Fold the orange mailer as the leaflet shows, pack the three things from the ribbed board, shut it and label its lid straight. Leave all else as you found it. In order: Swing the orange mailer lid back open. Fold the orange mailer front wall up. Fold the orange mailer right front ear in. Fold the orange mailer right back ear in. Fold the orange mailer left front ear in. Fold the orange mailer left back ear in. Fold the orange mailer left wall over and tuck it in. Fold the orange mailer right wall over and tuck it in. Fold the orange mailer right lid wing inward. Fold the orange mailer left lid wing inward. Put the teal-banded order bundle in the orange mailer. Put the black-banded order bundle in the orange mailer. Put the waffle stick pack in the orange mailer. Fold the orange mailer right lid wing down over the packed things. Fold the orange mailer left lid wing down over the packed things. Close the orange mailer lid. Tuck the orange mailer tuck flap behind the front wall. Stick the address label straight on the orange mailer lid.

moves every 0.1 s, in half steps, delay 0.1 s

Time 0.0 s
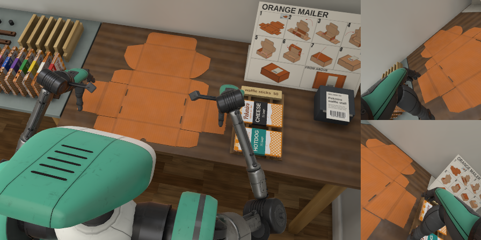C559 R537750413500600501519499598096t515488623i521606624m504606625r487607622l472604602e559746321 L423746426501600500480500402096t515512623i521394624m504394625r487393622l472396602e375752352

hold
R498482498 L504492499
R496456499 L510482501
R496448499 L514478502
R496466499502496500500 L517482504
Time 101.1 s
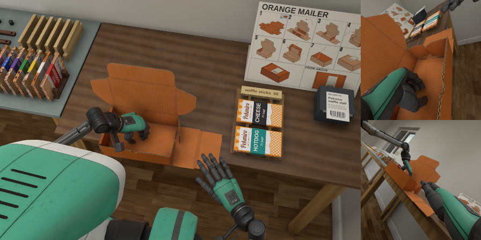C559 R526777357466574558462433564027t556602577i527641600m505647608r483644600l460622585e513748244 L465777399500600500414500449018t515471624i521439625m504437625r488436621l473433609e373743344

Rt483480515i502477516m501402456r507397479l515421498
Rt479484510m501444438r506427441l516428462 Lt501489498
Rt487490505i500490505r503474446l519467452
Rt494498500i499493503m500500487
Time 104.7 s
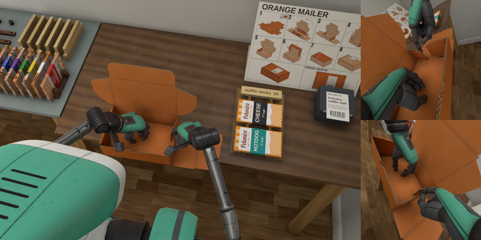C559 R502766388503600493465508593000t533579594i528609622m505540564r490538559l478538554e536748296 L465777399500600500414500449017t515469624i522436625m504436625r488436621l473433609e373743344

R438500534494528497500i501501499 Lt500503500i500499500
R453502538498526500500
R469504538500524500500
R490500517502510500500 Lt500503501i499499501
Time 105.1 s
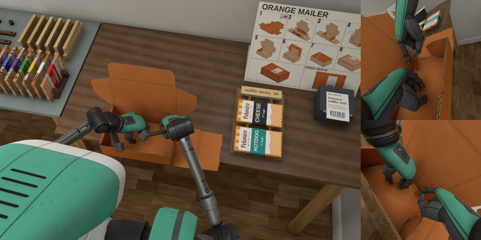C559 R492766395502599489483511598000t533579594i529609621m505540564r490538559l478538554e527750306 L465777399500600500414500449018t515469624i521437625m504436625r488436621l473433609e373743344

R521496475506486501500
R549492445511470505500e551502425
R567482445517468508500 Lt500503501
R575476456521470509500
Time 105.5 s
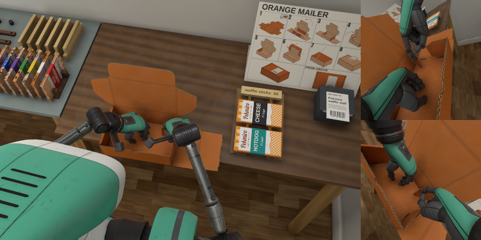C559 R500764387500600497469503595000t533579594i529610621m505540564r490538559l478538554e535750294 L465777399501600501414501450018t514470624i521437625m504436625r488436621l473433609e373743344

R574478462526474511500
R568490463528480513500 Lt501503501
R559504460528486514500e512484392 Li500497500
R553516459526490515500e494488396
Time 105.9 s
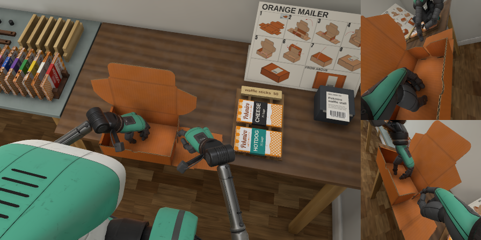C559 R513761379491598517456481588000t533579594i529610621m505540564r490538559l478538554e543746273 L465777399501600501414501450018t514470624i521437625m504436625r488436621l473433609e373743344

R547522458524492513500e483486403
R541524456524494513500e476486412 Lt501504502
R535522457524496515500e467488420 Lt502505502
R529526456522498515500 Li501498501
